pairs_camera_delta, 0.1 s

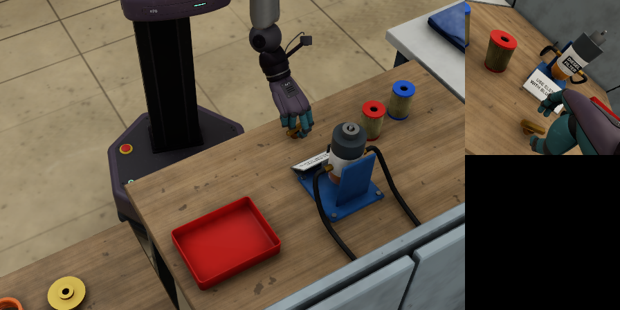R 157 -76 1606, 3 64 77, 54 64 -55, 43, tips 15 18 124, 24 76 125, 7 76 125, -10 40 66, -22 39 59. Camera 1238, -2 -64 -77

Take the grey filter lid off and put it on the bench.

position x=-1 y=-18 z=-39 rotation rx=+0.5 ry=+9.7 rz=+1.7 grip=+10 thumb thumb_x=+0 thumb_y=-6 thumb_z=+0 index index_x=+0 index_y=+5 index_z=+0 middle middle_x=+0 middle_y=+5 middle_z=+0 ring ring_x=+0 ring_y=+0 ring_z=+0 little little_x=+0 little_y=+0 little_z=+0
